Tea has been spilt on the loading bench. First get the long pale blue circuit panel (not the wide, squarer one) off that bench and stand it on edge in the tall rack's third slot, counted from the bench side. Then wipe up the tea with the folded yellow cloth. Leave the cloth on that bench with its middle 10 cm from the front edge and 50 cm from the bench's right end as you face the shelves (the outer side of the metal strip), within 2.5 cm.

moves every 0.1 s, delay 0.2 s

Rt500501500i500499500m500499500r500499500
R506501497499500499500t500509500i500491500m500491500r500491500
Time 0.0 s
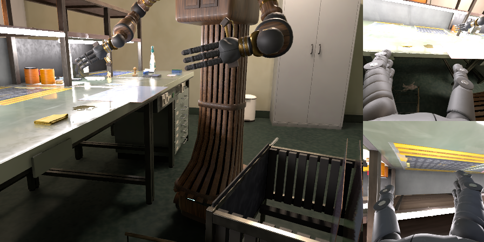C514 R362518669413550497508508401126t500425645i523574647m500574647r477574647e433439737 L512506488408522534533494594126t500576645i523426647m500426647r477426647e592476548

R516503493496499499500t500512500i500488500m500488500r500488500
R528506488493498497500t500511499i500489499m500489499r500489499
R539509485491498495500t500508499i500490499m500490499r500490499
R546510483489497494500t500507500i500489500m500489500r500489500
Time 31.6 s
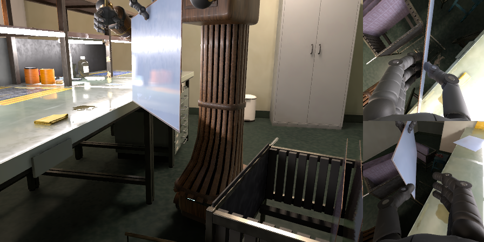C514 R428477559529543415406496466039t500471645i523527647m500528646r477527646e448487678 L478475481520594473407509464000t500508644i523494646m500494646r477494646e521448554

L549515498500511500500
L551516498500511499500
L551516497499512499500
L550517497499512500500
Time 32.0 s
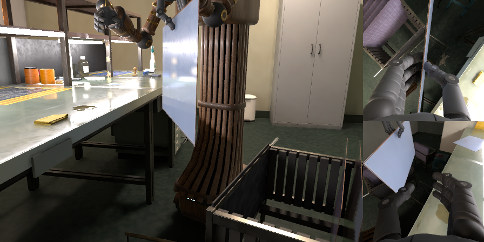C514 R428477559529543415406496466039t500471645i523527647m500528646r477527646e448487678 L498482480515594470402509480000t500508644i523494646m500494646r477494646e534466557

L551516497500512500500
L551516498500512500500
L551516498500511500500
L550516497500511500500
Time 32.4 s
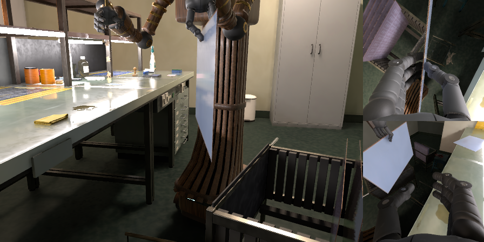C514 R428477559529543415406496466039t500471645i523527647m500528646r477527646e448487677 L520490478509594467400509498000t500508644i523494646m500494646r477494646e555478558

L550516497499512500500
L551517497499512500500
L552517497500511500500
L551516498500511500500
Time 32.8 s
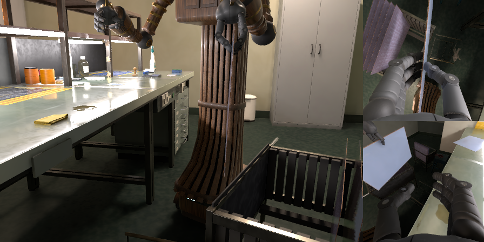C514 R428477559529543415406496466039t500471645i523527647m500528646r477527646e448487677 L545500476502594465402509518000t500508644i523494646m500494646r477494646e593482557

L550516498500512500500
L548515498499512500500
L546514498499511500500
L541512498500509500500
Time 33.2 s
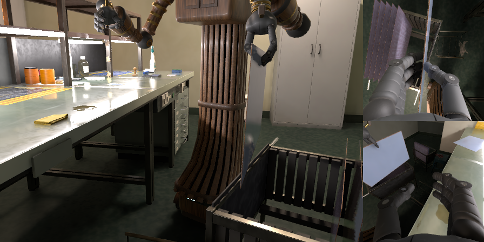C514 R428477559529543415406496466039t500471645i523527647m500528646r477527646e448487677 L564507475497594465406509533000t500508644i523494646m500494646r477494646e618475557

L536510498500508500500
L529508499500506500500
L521506499500505500500
L513503500500503500500
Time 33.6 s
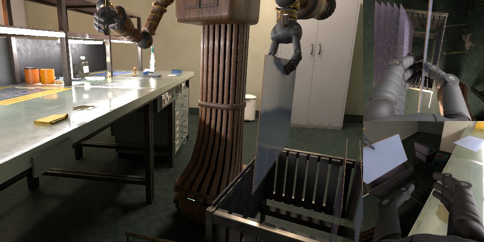C514 R428477559529543415406496466039t500471645i523527647m500528646r477527646e448487677 L581513474492594466411510546000t500508644i523494646m500494646r477494646e641458558

L508500500500502500500
hold
L501498501
hold
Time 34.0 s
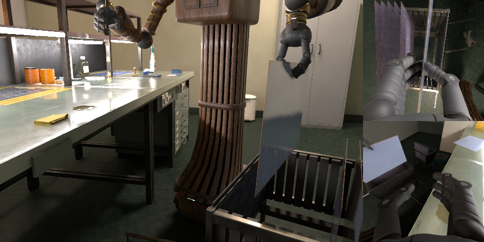C514 R428477559529543415406496466039t500471645i523527647m500528646r477527646e448487677 L586515473491594466414509550000t500508644i523494646m500494646r477494646e647449558

hold
hold
L500498501499500501500
hold
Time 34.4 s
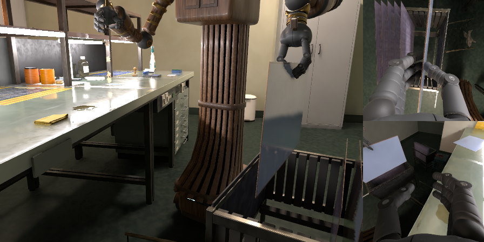C514 R428477559529543415406496466039t500471645i523527647m500528646r477527646e448487677 L586515473491594466414509549000t500508644i523494646m500494646r477494646e647449558

R500499502
L500497500500500500500
hold
hold
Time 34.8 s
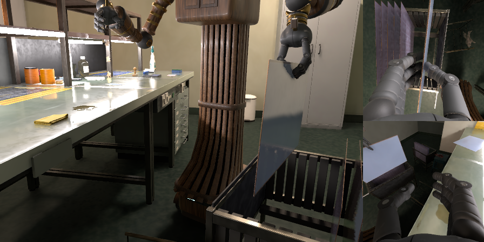C514 R428477559529543415406496466039t500471645i523527647m500528646r477527646e448487678 L586515473490593466414509549000t500508644i523494646m500494646r477494646e648448558

L501502500
L502505499500499500500
L503507498
L503506497500499499500
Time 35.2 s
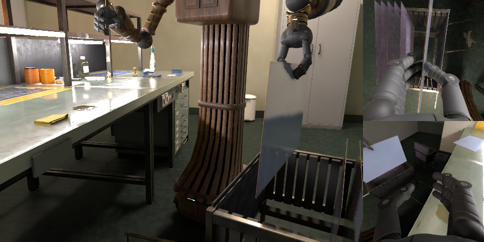C514 R428477559529543415406496466039t500471645i523527647m500528646r477527646e448487678 L587516473490594466413509549000t500508644i523494646m500494646r477494646e648449558

L503506497501498499500
L503506498
L502508500
L501510501
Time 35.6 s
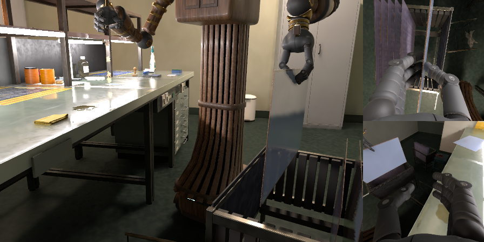C514 R428477559529543415406496466039t500471645i523527647m500528646r477527646e448487678 L588520472492594467412509547000t500508644i523494646m500494646r477494646e645454559

L501512503
L502512503
L502514503
L501515502
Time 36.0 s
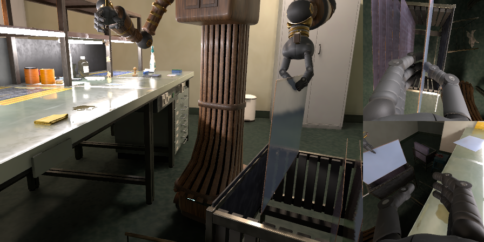C514 R428477559529543415406496466039t500471645i523527647m500528646r477527646e448487678 L589527472492594467412509547000t500508644i523494646m500494646r477494646e642459561

L499516499500500500500
L497515495501500499500
L495513493502500498500
L492514490503500499500
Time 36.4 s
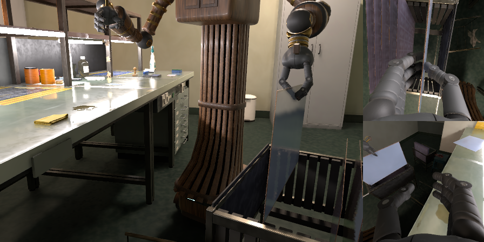C514 R428476559529543415406496466039t500471645i523527647m500528646r477527646e448487678 L589533472492594468412509547000t500508644i523494646m500494646r477494646e639463562

L493514488
hold
hold
hold
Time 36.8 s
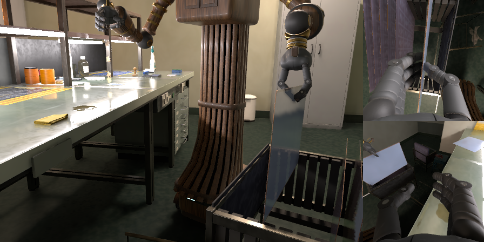C514 R428476561529543414406496466039t500471645i523527647m500528646r477527646e448487678 L589534472494595470412510547000t500507643i523494646m500493645r477494646e634468561

L498505494
L500499499500500500500
L501497501
L500493504
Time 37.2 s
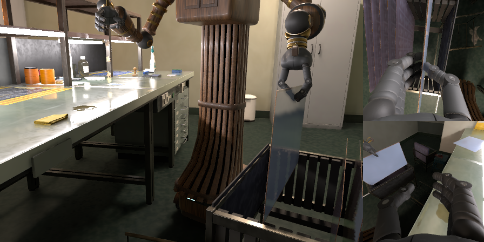C514 R428476560529543414406496466039t500471645i523527647m500528646r477527646e448487678 L589534472494595470413510547000t500507643i523493646m500493646r477493646e635467562

L499492506
L498492506
hold
R499500501
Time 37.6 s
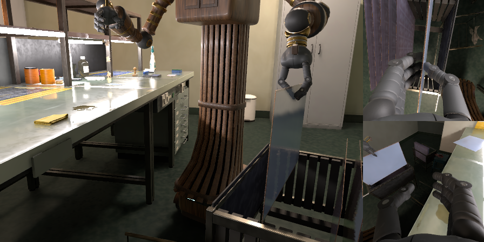C514 R428476559529543415406496466039t500471645i523527647m500528646r477527646e447487678 L589532473495595470412510547000t500507643i523493646m500493646r477493647e638464562

hold
hold
hold
hold
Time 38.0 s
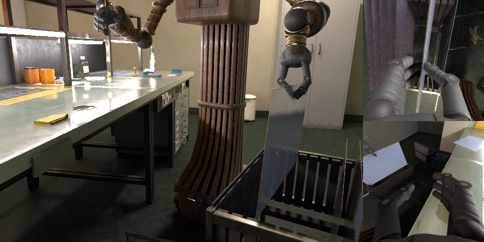C514 R428477559529543415406496466039t500471645i523527647m500528646r477527646e447487678 L589532474495595470412510547000t500507643i523494646m500493646r477493647e639464562

hold
hold
hold
hold
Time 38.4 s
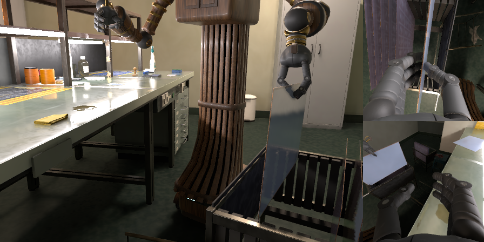C514 R428476559529543415406496466039t500471645i523527647m500528646r477527646e447487678 L589532474495595470412510547000t500507643i523494646m500493646r477493647e639464562

hold
hold
hold
hold
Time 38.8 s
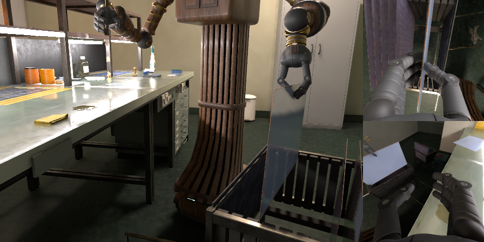C514 R428476559529543415406496466039t500471645i523527647m500528646r477527646e447487678 L589532474495595470412510547000t500507643i523494646m500493646r477493647e639464562

hold
L500498500
L500499500
L500500500
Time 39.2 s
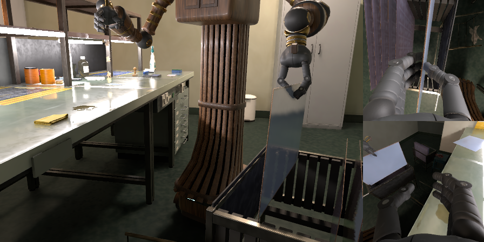C514 R428476559529543415406496466039t500471645i523527647m500528646r477527646e447487678 L589532474495595470412510547000t500507643i523494646m500493646r477493647e639464562

L501502500
L501504500t500484492i500508496
L500505501
hold
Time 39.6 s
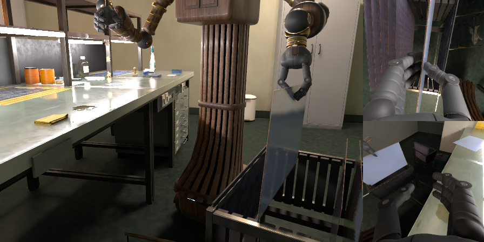C514 R428476559529543415406496466039t500471645i523527647m500528646r477527646e447487678 L589533473495595470412510547000t500507643i523494646m500493646r477493647e638465562

hold
hold
L500499500499495498500
L500499500498491497500
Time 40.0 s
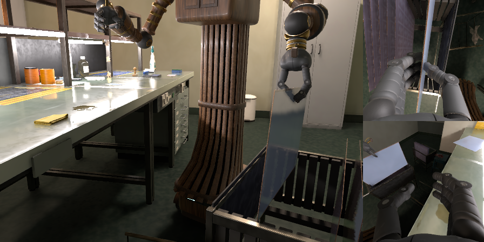C514 R428476560529543415406496466039t500471645i523527647m500528646r477527646e447487678 L589535474495595470412510547000t500507643i523493646m500493646r477493647e637466563

L499499501498489497500
L500499501498490496500
L501499502499493497500i500506497r500513494
L501499504
